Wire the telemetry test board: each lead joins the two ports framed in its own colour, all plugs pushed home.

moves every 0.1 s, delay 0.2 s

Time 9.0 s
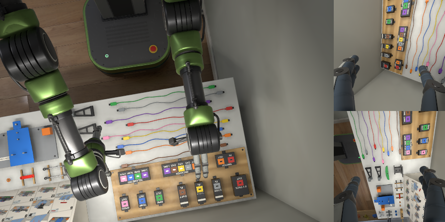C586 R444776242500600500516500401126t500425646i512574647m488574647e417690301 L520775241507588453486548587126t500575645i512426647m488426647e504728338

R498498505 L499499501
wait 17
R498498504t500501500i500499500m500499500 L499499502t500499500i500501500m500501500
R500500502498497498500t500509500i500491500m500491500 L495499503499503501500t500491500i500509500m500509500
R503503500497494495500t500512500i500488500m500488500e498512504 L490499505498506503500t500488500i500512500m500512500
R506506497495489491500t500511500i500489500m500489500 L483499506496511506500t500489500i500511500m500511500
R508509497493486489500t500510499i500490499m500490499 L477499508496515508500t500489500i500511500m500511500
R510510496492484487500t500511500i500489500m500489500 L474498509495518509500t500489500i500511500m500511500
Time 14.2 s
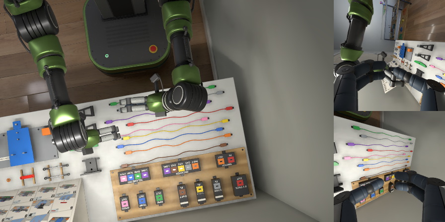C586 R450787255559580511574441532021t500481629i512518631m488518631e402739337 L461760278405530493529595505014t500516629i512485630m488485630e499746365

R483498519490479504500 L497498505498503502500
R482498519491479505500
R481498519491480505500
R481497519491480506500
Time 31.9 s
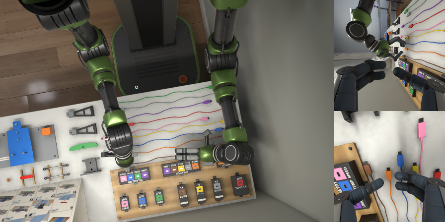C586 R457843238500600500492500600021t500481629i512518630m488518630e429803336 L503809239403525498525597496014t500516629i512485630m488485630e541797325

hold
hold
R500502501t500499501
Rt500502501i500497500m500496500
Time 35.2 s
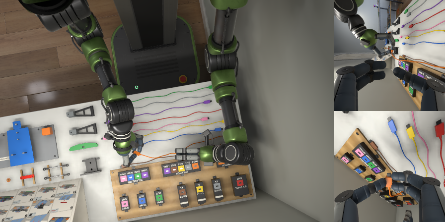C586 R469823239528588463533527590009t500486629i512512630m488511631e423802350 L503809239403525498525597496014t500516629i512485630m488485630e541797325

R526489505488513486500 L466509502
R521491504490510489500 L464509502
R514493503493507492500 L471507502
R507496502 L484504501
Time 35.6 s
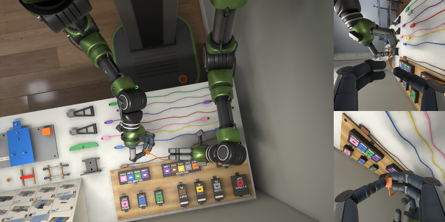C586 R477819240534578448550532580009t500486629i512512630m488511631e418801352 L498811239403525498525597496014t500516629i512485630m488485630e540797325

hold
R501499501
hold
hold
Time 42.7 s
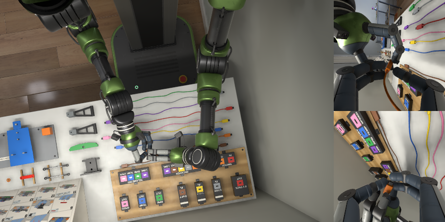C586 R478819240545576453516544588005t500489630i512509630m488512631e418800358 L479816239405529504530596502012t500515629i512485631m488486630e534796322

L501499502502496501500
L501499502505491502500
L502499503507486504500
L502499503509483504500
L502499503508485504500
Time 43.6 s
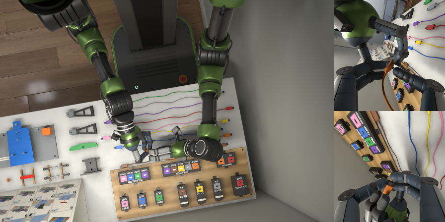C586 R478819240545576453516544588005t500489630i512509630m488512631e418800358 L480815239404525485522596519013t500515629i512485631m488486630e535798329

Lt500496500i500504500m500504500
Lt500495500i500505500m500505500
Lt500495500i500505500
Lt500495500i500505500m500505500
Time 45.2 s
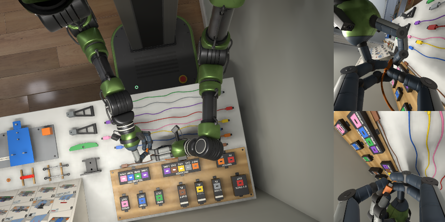C586 R478819240545576453516544588004t500489630i512509630m488511630e418800358 L480815239404524484521596521000t500504626i512488632m488500626e535799330

Lt500484489i500523483m500509495
Rt500501499m500498499 Lt500484488i500524482m500509494
Rt500499500m500499500 Lt500483488i500525482
Rt500498500i500502500m500502500 Li500525481m500509493
Rt500497500i500503500m500503500 Lt500483487i500526480m500510493
Rt500496500i500505500m500505500
Rt500492499i500508500m500507500 Lt500482486i500527479
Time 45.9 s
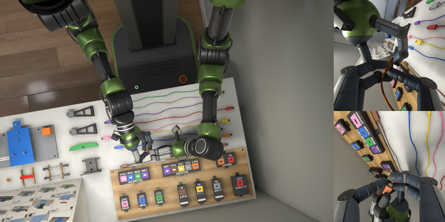C586 R478819240545576453516544588005t500488630i512509630m488512631e418800358 L480815239404524484521596521000t500504626i512488632m488501626e535799330

Rt500494500i500507501m500504500 Li500527478m500511492
Lt500481486
Rt500499500 Li500528477
hold
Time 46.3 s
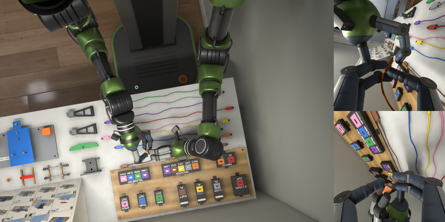C586 R478819240545576453516544588019t500481630i512516630m488518630e418800358 L480815239404524484521596521000t500504626i512488632m488501626e535799330

R498499502501501500500i500501500
R495497505502502499500
R489493509505505497500 L501500501499501500500
R482488514509509496500 L504500500497502498500
R481486514513511494500t500502499i500499500m500499500 L509500497494505496500i500529476m500511492
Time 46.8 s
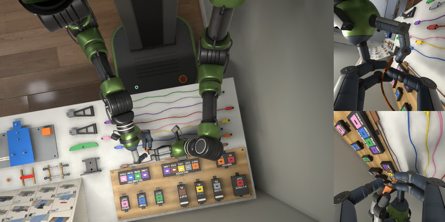C586 R477819241545577454517543588021t500480630i512518630m488518631e418800358 L480815239404524484521596521000t500504627i512488632m488502626e535799330

R486487511516511493500t500509495i500494497m500494497 L516500494491509493500
R497490505518509492500t500503498i500498499m500498499 L522501492488512491500
R505493500519507491500t500510495i500493497m500492497 L526502491486513489500t500482487i500529475
R511495497520505491500t500500501i500499501m500499501 L527502490485514488500
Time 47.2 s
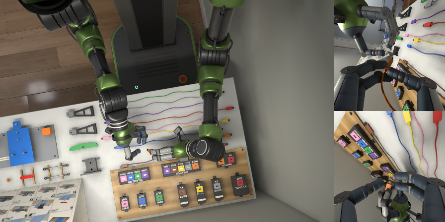C586 R472815245545579459529530591017t500483629i512517630m488517630e419800360 L482815239405527487525596514000t500504627i512488632m488502626e535798328

R514496497520504490500t500506498i500495499m500495499 L527501491485514488500
R514496497520504491500t500495504i500502502m500503502 L527500491485514488500
R514497497520504490500 L527501491484514488500
R514497496520504491500 L526501491484514488500t500482488i500529474
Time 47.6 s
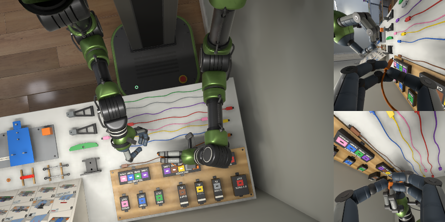C586 R474814245551582474538506592007t500488626i512513629m488512629e424802350 L491817235408538497538592493000t500504627i512488632m488502626e536796323

R514497496520504490500 L526501490484514488500
R513496496520504491500 L526501491485514488500
R513497496520504490500 L526501491485515488500
R513497496520505491500 L526501491485515489500t500479480i500526482
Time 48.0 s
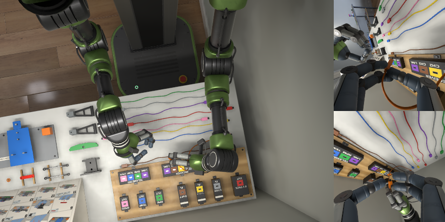C586 R479813244559580491542480589013t500484629i512514630m488515630e428803338 L501817232414551503548583470000t500504627i512488632m488502626e538795319

R513497496519505490500 L526501491485514489500
R514497497519504490500 L526502491485514488500
R514497497519504490500 L526501492485514488500
R513497496520504491500 L525502492485514488500
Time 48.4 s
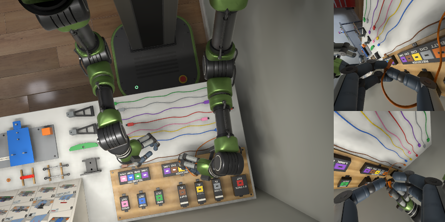C586 R484812242568573505543455579014t500484629i512515630m488515630e432802327 L510818229423563508551569448000t500504627i512488632m488502626e539793317

R513497496520504491500 L524503492485513489500
R513497496520504490500 L520509493488510491500
R514498497519505490500 L514518496492507494500
R514498497519505490500 L507526499496504497500
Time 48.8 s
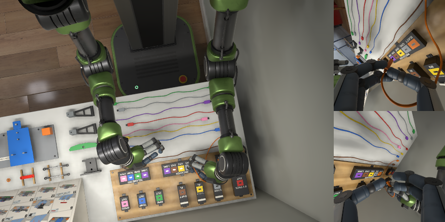C586 R489811241576563518540434564014t500484629i512515630m488515630e433801318 L519820226433574508549551429000t500504627i512488632m488502626e540793317

R514498497520505491500 L502530501
R513498497520504490500 L500528501
R513498497520504490500 L500521501
R513498497519504490500 L500512501
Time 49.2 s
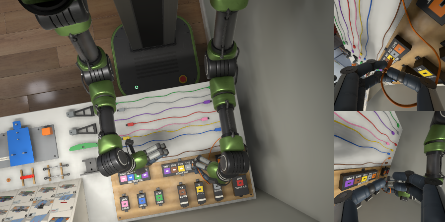C586 R494810240583548526534417544014t500484629i512515630m488515630e434799312 L522827224438578507546544423000t500504627i512488632m488502626e541794318

R513498497518504491500 L500505501
R510498498514504493500
R507499499510502495500
hold
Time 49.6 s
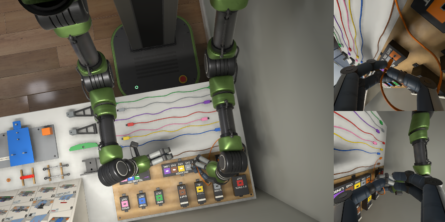C586 R499809239589532531526406522014t500484629i512515630m488515630e435797307 L523833224438578507546544423000t500504627i512488632m488502626e540795320

hold
hold
hold
L501501501498505500500
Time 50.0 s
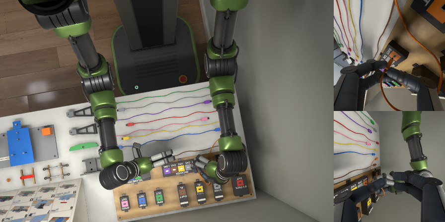C586 R501809238591525532522403513014t500484629i512515630m488515630e435797305 L523833224438578507547543423000t500504627i512488632m488502626e540795320

L502503501496510500500
L502504501496511500500
L501504501497509500500
L498504500
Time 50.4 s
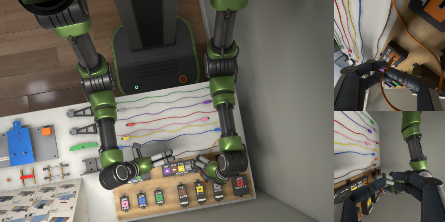C586 R501809238591525532522403513014t500484629i512515630m488515630e435797305 L523833224438578508543542420000t500504627i512488632m488502626e541794319

L496504500
L496503500
L498502500
hold
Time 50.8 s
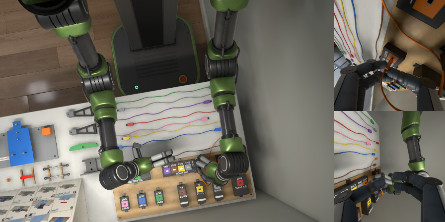C586 R501809238591525532522403513014t500484629i512515630m488515630e435797305 L523835224439579511536540416000t500504626i512488632m488502626e541794319

hold
L499503501500501500500
L500505502500502500500
L499509502500504500500
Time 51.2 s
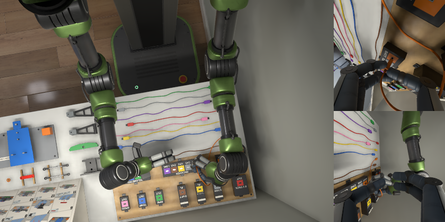C586 R501809239591525532522403513014t500484629i512515630m488515630e435797305 L522835224439579511536540416000t500504626i512488632m488502626e541794318

L499513502500506500500
L498516502
L498516502t500481484i500528481
L498513502
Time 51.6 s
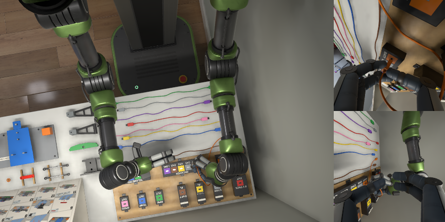C586 R501809239591525532522403513014t500484629i512515630m488515630e435797305 L522837224440579513533540414000t500503625i512487632m488502625e541794318

hold
hold
hold
L499510504
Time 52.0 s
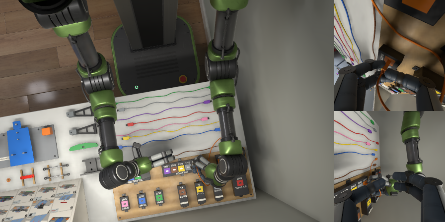C586 R501809239591525532522403513014t500484629i512515630m488515630e435797305 L522838224440579514531539414000t500500622i512485633m488503624e541793316

L500509504t500488491i500524487m500507496
L501508504t500496498i500510497m500503499
L501506504500499500500t500501500i500501500m500499500
L501504504500498500500t500502500i500499500m500498500
L501502504t500503500i500497500m500496501
L501501504t500504500i500497499m500495501
L500500504500499500500t500508504i500498498m500487505
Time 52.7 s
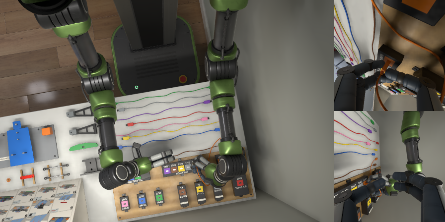C586 R500809238591525532522403513014t500484629i512515630m488515630e435797305 L522839224440579514532540414000t500501623i512483634m488503623e541793317

Lt500511505i500499497m500485506
L500499504t500511506i500502498m500485507
L501497505t500508504i500504499m500488506
L502493507i500505500m500490506
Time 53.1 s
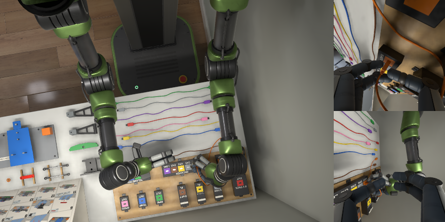C586 R501809238591525532522403513014t500484629i512515630m488515630e435797305 L522838224440579513533540414002t500507625i512480632m488497625e541794317

L504484509i500504500m500492505
L505475510t500501501m500497502
L508465512m500501499
L512459516499501498500t500505501i500496499m500498498
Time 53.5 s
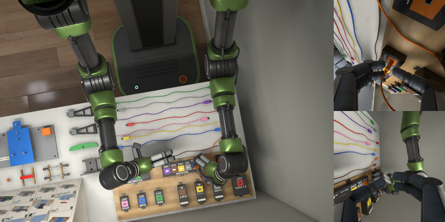C586 R501809238591525532522403513014t500484629i512515630m488515630e435797305 L523836225440579513533540415013t500515628i512485631m488484632e541794319

L515459524499503494500t500513501i500487500m500489499
L517465532498505489500t500521506i500479505m500480505
L520478543498506485500t500522514i500476514m500477514
L523491550497507481500
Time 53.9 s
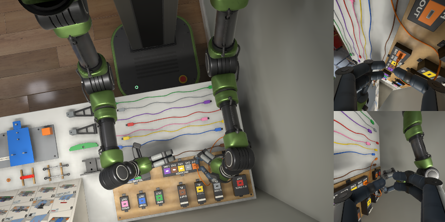C586 R501809238591525532522403513014t500484629i512515630m488515630e435797305 L526824230442581513534538414021t500519630i512482631m488481631e542795321

L525502556497508479500t500510509i500490509m500490509
L526509558496508479500t500505503
L525514557497508479500i500499501
L523520552497508479500
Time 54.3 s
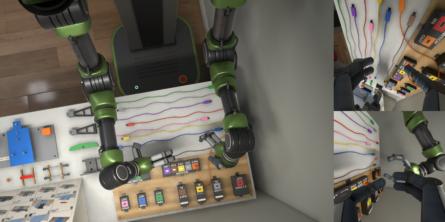C586 R501809238591525532522403513014t500484629i512515630m488515630e435797305 L534819246460591513534528410066t500541643i512458644m488458644e540799332

L519527543497508480500
L514532533497507483500
L509527521498505488500
L505518512499503493500
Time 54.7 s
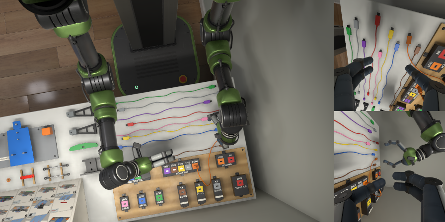C586 R501809239591525532522403513014t500484629i512515630m488515630e435797305 L542826263485598512531516406070t500544644i512457645m488457645e537803352

L502509505
hold
L500501501500500499500
hold
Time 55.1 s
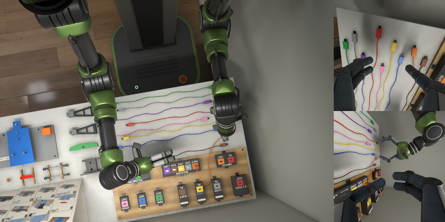C586 R501809238591525532522403513014t500484629i512515630m488515630e435797305 L545833269496599511528511405070t500544644i512457645m488457646e536803361

hold
L499499501
hold
hold
hold
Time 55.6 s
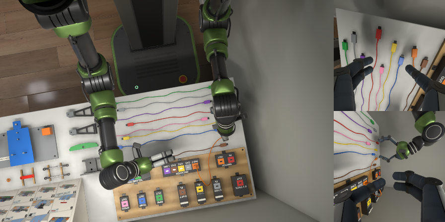C586 R501809238591525532522403513014t500484629i512515630m488515630e435797305 L545833269497599511528511405070t500544644i512457645m488457646e536803362

hold
hold
L500499500
hold
hold
L500500501
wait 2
L498507500
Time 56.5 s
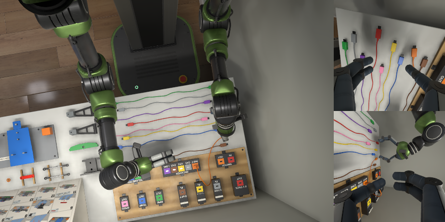C586 R501809238591525532522403513014t500484629i512515630m488515630e435797305 L545833269497599511528511405070t500544644i512457645m488457646e536803361

L497515499500499500500
L496521499
L496522499
L497518502
L498511507
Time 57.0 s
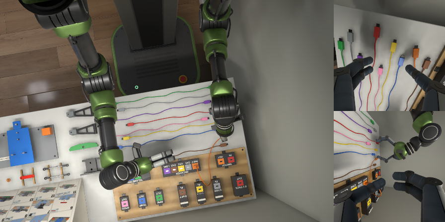C586 R501809238591525532522403513014t500484629i512515630m488515630e435797305 L544837268497599511529512405070t500544644i512457645m488457646e536803362

L497505516
L496500523
L496493520
L499487512499499500500t500496495i500504494m500504494
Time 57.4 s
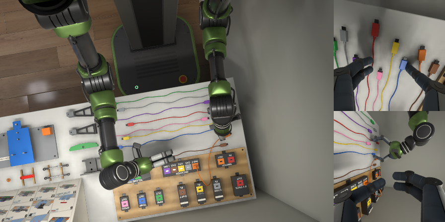C586 R501809238591525532522403513014t500484629i512515630m488515630e435797305 L544842270497599511529512405070t500544644i512457645m488457646e536803365

L504487498498498500500t500488485i500512485m500512485
L510492489498496499500t500488486i500512486
L514496482497496499500t500489490i500511491m500510490
L515498479497495499500t500490497i500510497m500510497
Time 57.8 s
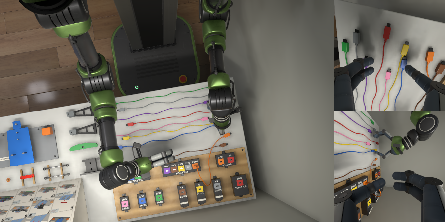C586 R501809239591525532522403513014t500484629i512515630m488515630e435797305 L543839274497599510530510405060t500539639i512463640m488463640e536802370

L516499479496495499500t500489499i500511499m500511499
R500499502 L515499479496495498500t500496498i500503499m500503499
L516499479496495498500t500487493i500510496m500509496
L515499479496495498500t500498499i500502499m500502499
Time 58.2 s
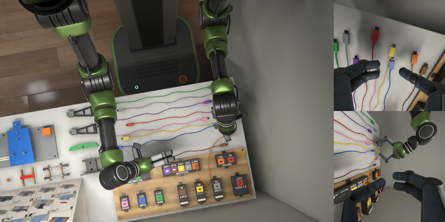C586 R501809238591525532522403513014t500484629i512515630m488515630e435797305 L548838268497600507535507407033t500526630i512476631m488476631e536803364

L516499478496495499500t500488495i500509497m500509497
L515500480496495499500t500502504i500500502m500501502
L511499486497496499500t500496500i500504500m500504500
Lt500505504i500497502m500498502
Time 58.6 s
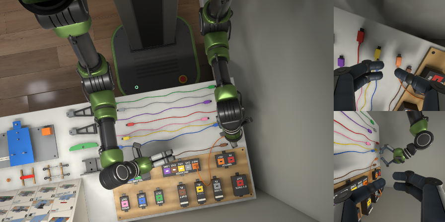C586 R501809239591525532522403513014t500484629i512515630m488515630e435797305 L553838260499600502541502409019t500518626i512482629m488481629e537803358

hold
hold
Li500499501m500499501
hold
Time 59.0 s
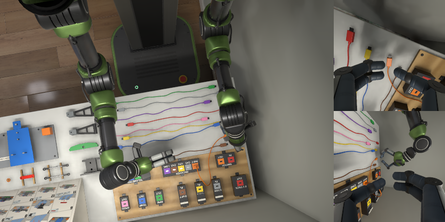C586 R501809239591525532522403513014t500484629i512515630m488515630e435797305 L556838256500600500544500410018t500518629i512483630m488483630e537803356

hold
L500509501
L500517501
L500522501
L500521501
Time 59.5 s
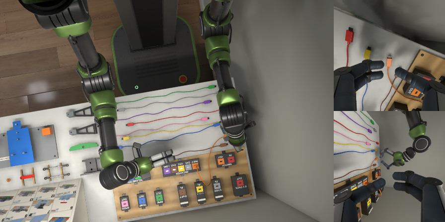C586 R501809239591525532522403513014t500484629i512515630m488515630e435797305 L556840256500600500544500410021t500520629i512482631m488482631e537803356

L499518501
L499514502
L499508501
L500504501
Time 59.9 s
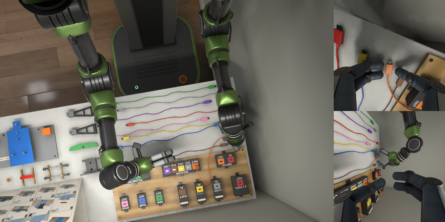C586 R501809239591525532522403513014t500484629i512515630m488515630e435797305 L556847256500600500544500410021t500520629i512482631m488482631e537803357

hold
L500502502501500500500t500497501i500504500m500504500
Lt500496501i500505500m500505500
Li500505500m500505500
Lt500496501i500505500m500505500
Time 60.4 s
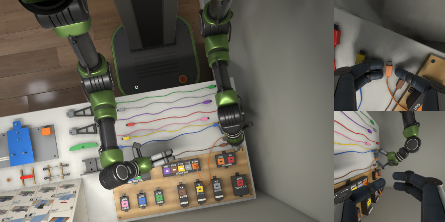C586 R501809239591525532522403513014t500484629i512515630m488515630e435797305 L556848256500600499544499410020t500519629i512482631m488482631e537803357

L499502502t500496501i500505500m500505500
Lt500501501i500502500m500505500
Lt500500499i500501499m500501499
Lt500498498i500502498m500502498
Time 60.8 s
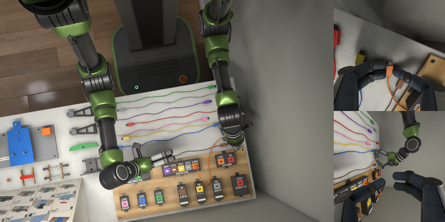C586 R501809239591525532522403513014t500484629i512515630m488515630e435797305 L556848256500600499544499410011t500515629i512487631m488487631e537803357

Lt500495497i500504497m500502497
Lt500495498i500503498
hold
Lm500503499
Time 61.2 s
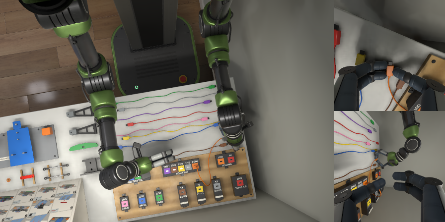C586 R501809239591525532522403513014t500484629i512515630m488515630e435797305 L556848256500600500544500410009t500514628i512488630m488488630e537803357

hold
hold
L500499502
L500496502
L499488502
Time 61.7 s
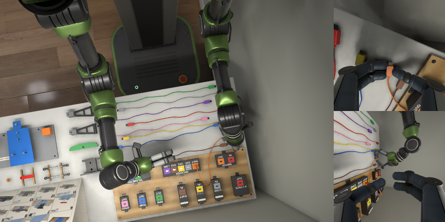C586 R501809239591525532522403513014t500484629i512515630m488515630e435797305 L556848256500600500544500410009t500514627i512488630m488488630e537803357

L498479501499499500500
L494470500495497502500
L490465499490495504500
L486462499486492506500
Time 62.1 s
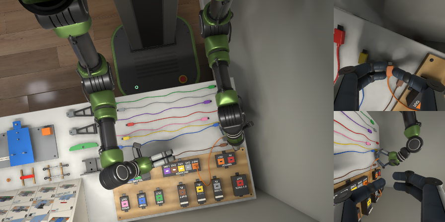C586 R501809239591525532522403513014t500484629i512515630m488515630e435797305 L556845256500600500544500410009t500514628i512488630m488488630e537803357

L482462498483491507500
L479464498482489508500
L475468497481489509500
L470475496481489509500
